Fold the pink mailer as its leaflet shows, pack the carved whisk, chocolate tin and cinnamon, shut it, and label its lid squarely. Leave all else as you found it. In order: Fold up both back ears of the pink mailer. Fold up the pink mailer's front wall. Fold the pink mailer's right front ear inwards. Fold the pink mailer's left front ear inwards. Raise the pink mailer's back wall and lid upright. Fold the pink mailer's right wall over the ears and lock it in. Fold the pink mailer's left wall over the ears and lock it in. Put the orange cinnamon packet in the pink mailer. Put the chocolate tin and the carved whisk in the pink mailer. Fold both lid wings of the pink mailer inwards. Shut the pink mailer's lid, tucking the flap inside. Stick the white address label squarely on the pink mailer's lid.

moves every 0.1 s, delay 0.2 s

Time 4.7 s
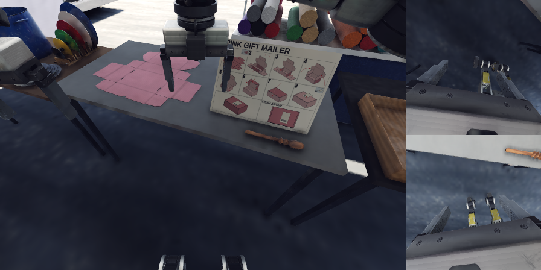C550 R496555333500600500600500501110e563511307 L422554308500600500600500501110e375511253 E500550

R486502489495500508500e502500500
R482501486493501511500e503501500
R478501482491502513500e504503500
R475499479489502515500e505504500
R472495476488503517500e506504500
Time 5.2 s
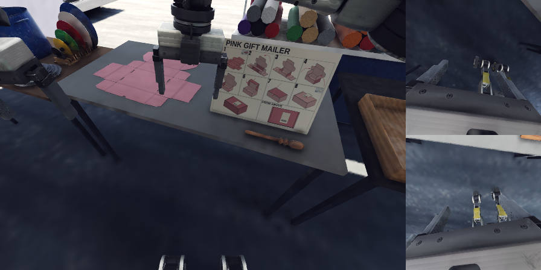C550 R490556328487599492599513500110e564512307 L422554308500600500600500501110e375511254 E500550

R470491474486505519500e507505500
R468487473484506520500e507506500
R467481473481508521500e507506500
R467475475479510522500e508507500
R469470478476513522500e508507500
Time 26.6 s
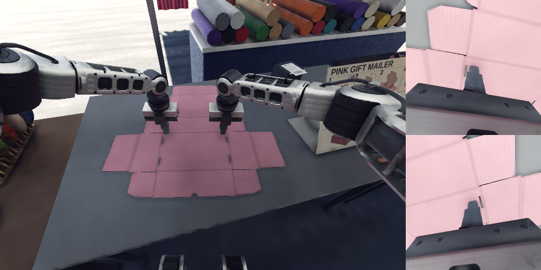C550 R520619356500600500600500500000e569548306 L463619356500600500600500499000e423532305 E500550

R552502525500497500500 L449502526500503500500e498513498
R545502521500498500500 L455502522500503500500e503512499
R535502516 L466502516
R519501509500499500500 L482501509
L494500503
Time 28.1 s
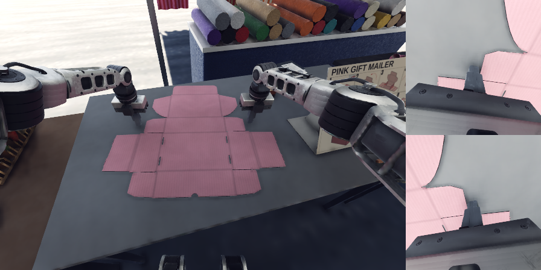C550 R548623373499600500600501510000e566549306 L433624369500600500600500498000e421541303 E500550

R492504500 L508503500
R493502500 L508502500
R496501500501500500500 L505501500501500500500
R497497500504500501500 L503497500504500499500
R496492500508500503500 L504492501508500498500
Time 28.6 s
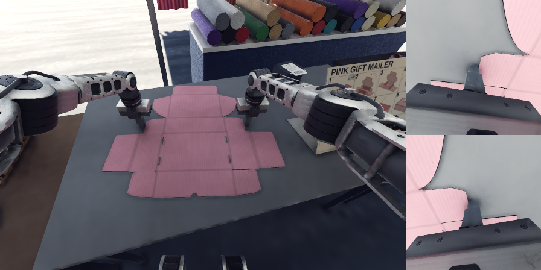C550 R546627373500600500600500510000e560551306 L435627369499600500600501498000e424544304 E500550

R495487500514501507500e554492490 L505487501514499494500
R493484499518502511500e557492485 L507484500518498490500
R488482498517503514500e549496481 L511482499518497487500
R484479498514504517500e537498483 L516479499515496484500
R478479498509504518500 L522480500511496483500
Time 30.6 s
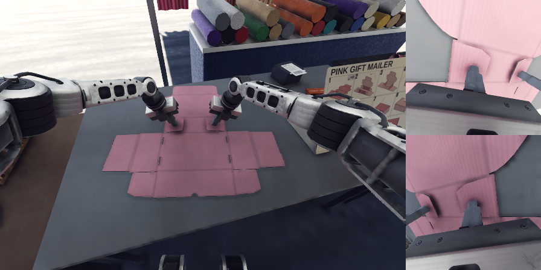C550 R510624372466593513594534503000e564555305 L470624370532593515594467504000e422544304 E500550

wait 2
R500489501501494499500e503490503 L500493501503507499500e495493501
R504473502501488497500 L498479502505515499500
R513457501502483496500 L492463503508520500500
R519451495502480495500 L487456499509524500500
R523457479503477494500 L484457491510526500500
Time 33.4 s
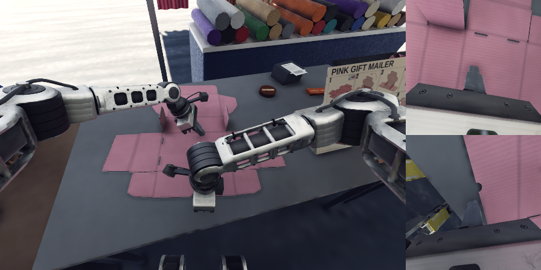C550 R501621291500600500502500600000e570551305 L499620353548588501499502400000e426547303 E500550

R500516503 L500520500
R499514503 L500513500
R499509506 L500510500
R500503508
R500502508
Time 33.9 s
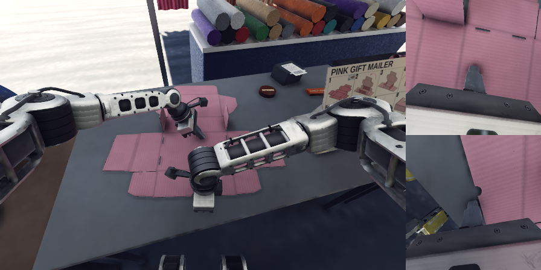C550 R501627293500600501502499600000e569554304 L499625354549587502499502400000e428551303 E500550

R500501506500500501500
R500497506501500504500
R500492507502500509500
R500486509505500514500
R500483511508499518500
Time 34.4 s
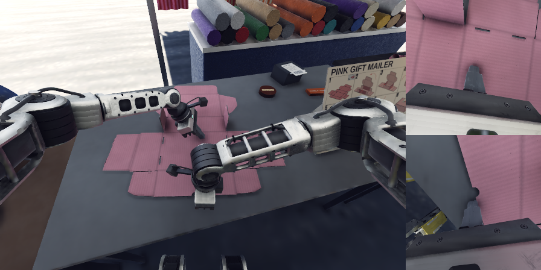C550 R500627294496600500502500600000e571553304 L499625354549587502499503400000e428551303 E500550

R500481514510497520500
R500480516512496519500
R500478520513496512500 L499511495499501501500
R500477523513497505500
R500479525511499501500 L499510494
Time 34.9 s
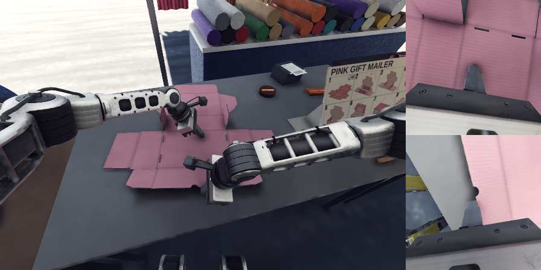C550 R500618298465593512498486599000e588552298 L499625355549587503500504400000e428551303 E500550

R500484528509500500500
R500490535e500487504
R499497541e498488505
R499504542501500501500e497492504
R499510540
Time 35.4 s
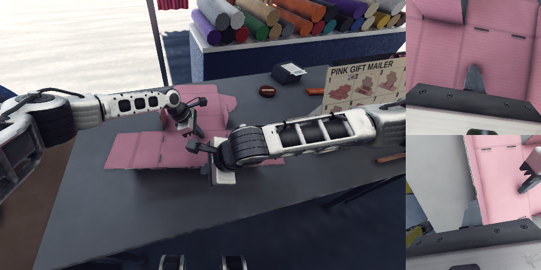C550 R500610311463590524496473596000e591546299 L499625355549587504500505400000e428552303 E500550

R500516538
R500523534
R500528527
R501529519500500500500
R501522511
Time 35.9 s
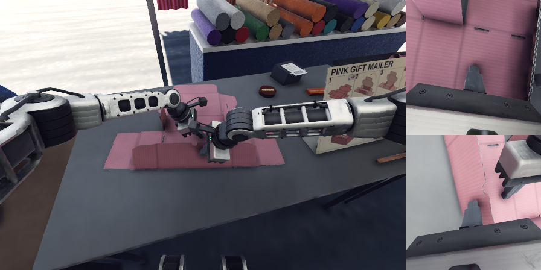C550 R499616329462589524496472596000e588545300 L499625355549587504500505400000e427551303 E500550

R501520509
hold
R502515506
R508503503501502498500
R516490498503502497500
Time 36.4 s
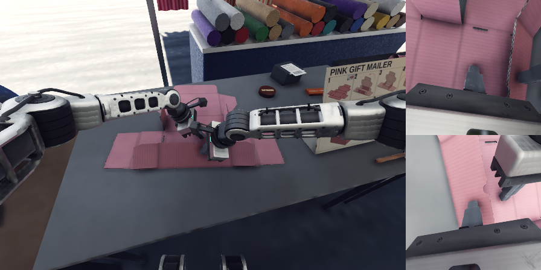C550 R499619332461589525496472596000e586548301 L499625355549587504499505400000e427552303 E500550

R529480487504503495500 L499510497
R537476476506503495500
R542485466507502495500
R548496463507502495500e538493470
R552509465506503494500e539499464
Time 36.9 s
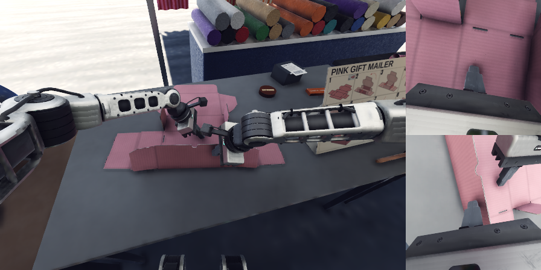C550 R511611324467588533497464593000e596544296 L499625354549587503499504400000e427551303 E500550

R550519472506503495500e535506460
R540528481505502495500e525511467
R527530491505501496500e512511480
R513520498
R504508500
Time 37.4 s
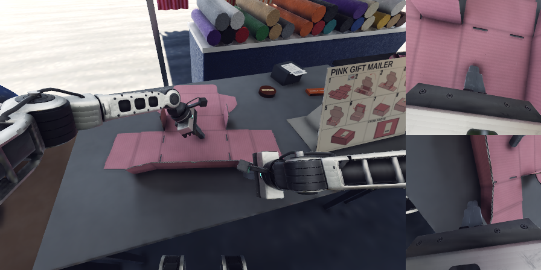C550 R535619310476587544497454589000e614545279 L499625355549587503499504400000e427552303 E500550

hold
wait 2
R500500501
R500500502
hold
hold
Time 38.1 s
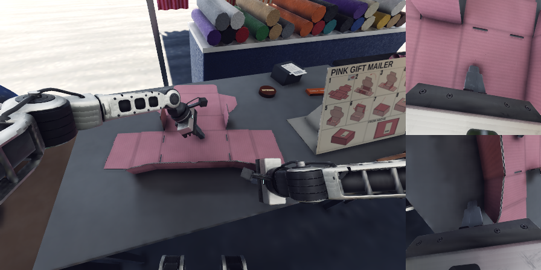C550 R537623309477586545496453588000e615547276 L499626354549587503499504400000e428552303 E500550

hold
R503500511
R505501521
R506502524498500500500
R504502522495500500540
R500503521489500500500
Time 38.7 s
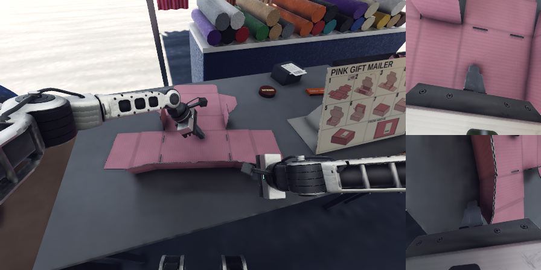C550 R538623314477586545496453588000e615546277 L499626354549587503499504400000e428552303 E500550

R493504520483500499540
R483502517481500499525
R473501513483500500517
R467500507488500500500
R465499503493500500489e470500524
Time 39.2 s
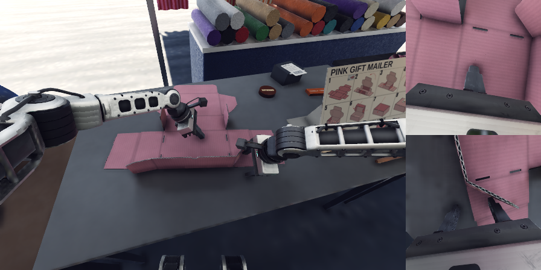C550 R536624324478594525496473596064e608540287 L499626355549587503499504400000e428552303 E500550

R465500498497500500500
R467499494499500500479
R473497491
R480495491500500500490
R489497495500500500480
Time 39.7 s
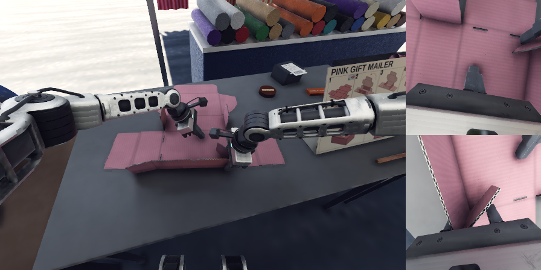C550 R518623324479597513496486599040e593541299 L499625354549587503499504400000e428551303 E500550

R496499498
hold
R500501501500500500490
R501501501500500500490
R501501500499500500494
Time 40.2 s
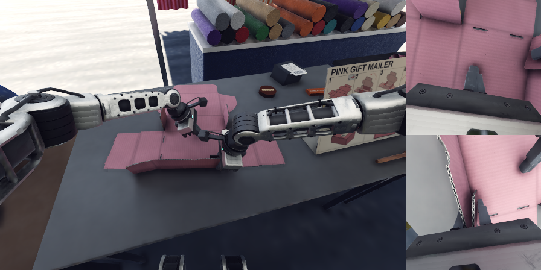C550 R513622321479597513496485599020e590541300 L499625354549587503499504400000e428551303 E500550

R501501500499500500494
R501501500499500500495
hold
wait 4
L498496501
L494481504499500502500
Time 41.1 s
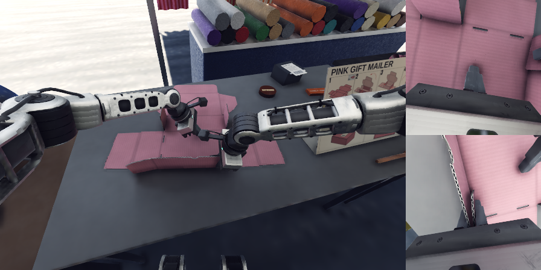C550 R513622322479597514497485599010e590541300 L499625354549587503499504400000e428551303 E500550

R501501500500499500500 L483462502501499503500e479473502
L471453494501499504500e465462498
R500501500 L465451487501499505500
L463455482501499505500
L461466471502499505500
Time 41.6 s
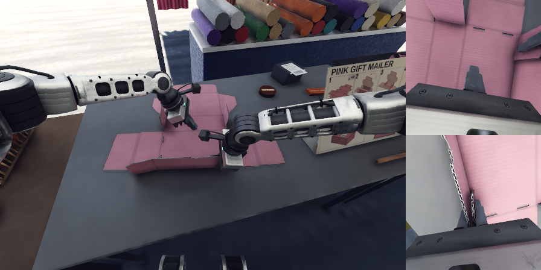C550 R513621321478597513496485599010e590541300 L490610353545589504500504400000e419541303 E500550

L460479460502499505500
Re499501500 L461490452501499505500e457482468
L462496450501499505500
L463499448501499505500
L463500448501499505500
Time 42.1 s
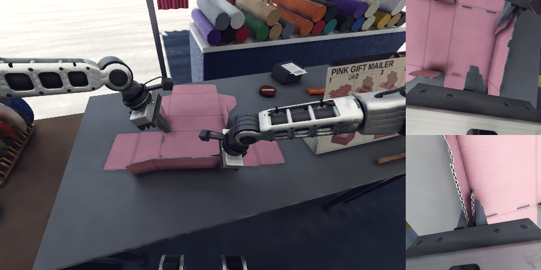C550 R513622321478597513496486599010e590541300 L470596334536593508502508400000e396528290 E500550

L463504449501499506500
L465511454501499506500
L474526469501499505500
L483540486501499505500e497509494
L492547499501499505500
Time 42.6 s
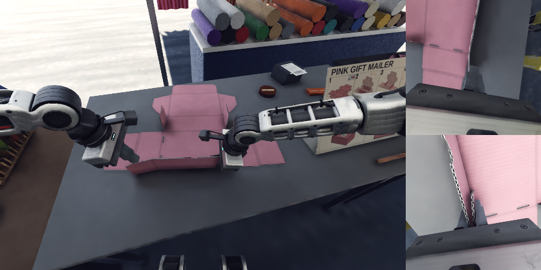C550 R513622321478597513496486599010e590541300 L452599308527596512503511401000e378527268 E500550

L496545508502499504500
L494531518501500503500
L492514525500500501539
L497505526
L504503522500500500540
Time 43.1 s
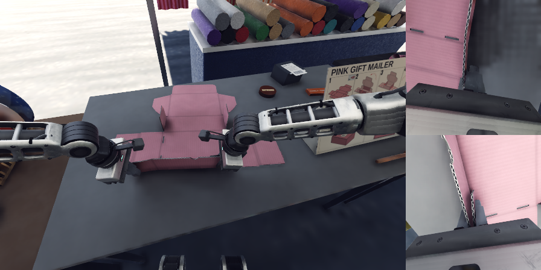C550 R513622321478597513496486599010e590542300 L447619312520597514503514401000e380533271 E500550

L516502518501500500527
L525502514501500500524
L532502509500500500500e522504526
L535501505500500500489e524503526
L536500500e523503523
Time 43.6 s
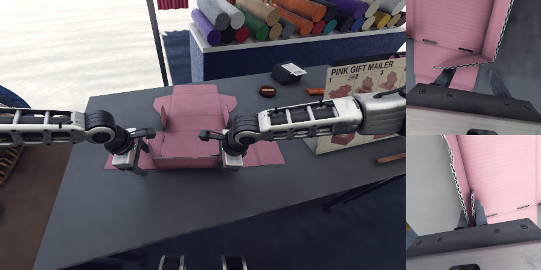C550 R513622321479597513497486599010e590542300 L454621322520597515504514401072e386535279 E500550

L535500496500500500478
L528502492
L520503490500500500480
L511502494
L504501498500500500480
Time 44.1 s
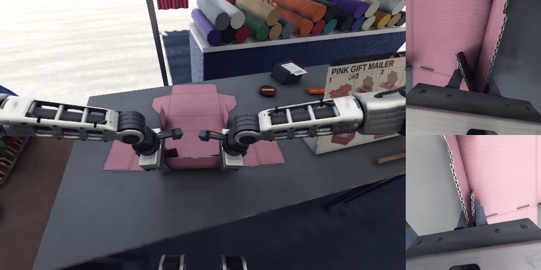C550 R513621321478597513496486599010e590541300 L471621320520597514504514401025e398537291 E500550

hold
hold
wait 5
R500501500500499500510 L499500500499501500510
R500501500500499500508 L499500500499501500508
hold
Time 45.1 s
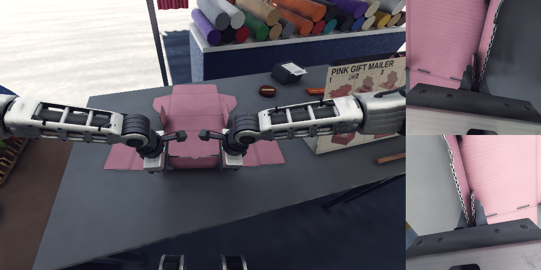C550 R513621321479597513496486599010e590541300 L473621319519597515505514401009e399538292 E500550

R500500500500500500500
R500500500500500500532 L501500500500500500532
hold
hold
L500501499
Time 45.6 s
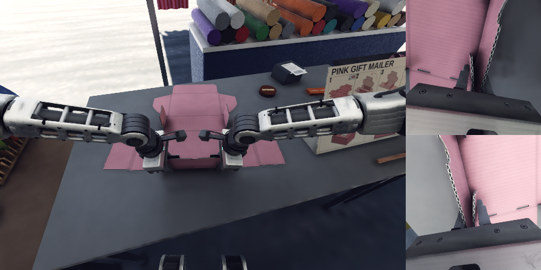C550 R513622321479597513496486599020e590541300 L472621319519597514504514401035e399537292 E500550

R500499503500500500539 L499499502500500500540
R500496508 L498497508
R501486511499500499529 L498486512499500500529
R503473510498500498500e500481503 L497472510498500502500
R503459507496501496500e497471505 L497458507498500504500
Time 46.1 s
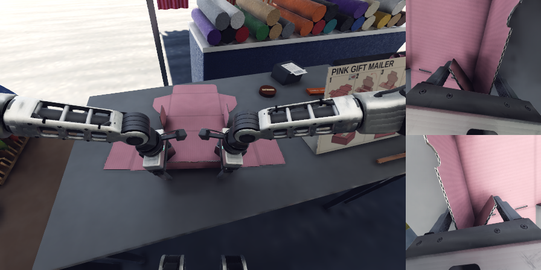C550 R513621323479597513496486599089e590541300 L472621321519597514504514401090e399537292 E500550

R502449503495501493500 L498447504498500504500
R492452507495500494493 L496448511499499505500
R476467517495500498500 L493457525500499506500e507474504
R462486527495500502491 L490473541501500505500e513484508
R454503531495500505500 L486491552501500505500e515495510
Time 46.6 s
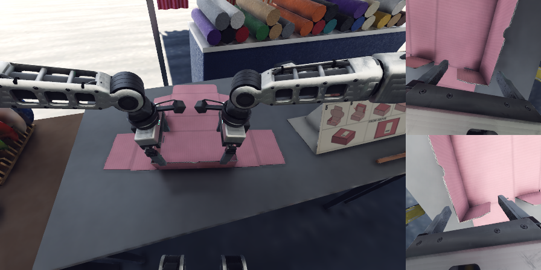C550 R513600327486599507496493600102e587528303 L470599326513598512504511401108e399525292 E500550

R451517528497500509495 L484502557501499505500e521503514
R450528521498500514500 L483505559501499505500e524506515
R452536513499500517500 L484507559501500504500e528509516
R455542507500500519500 L484510558501500505500e533512516
R460540503501500518497 L487518547501499504500e533516515
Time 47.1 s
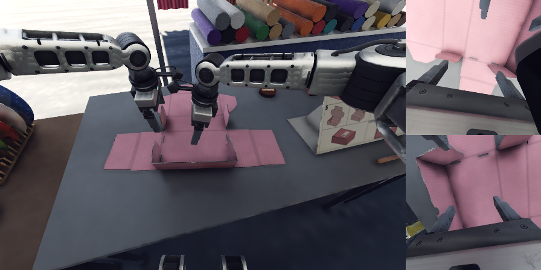C550 R492601339477597499496500600088e566535308 L464593349505599512504512401108e408522298 E500550

R468534501501500515500 L493526530
R478522500501501510500 L496525515
R491511500 L498514506
hold
R501501500500500500500
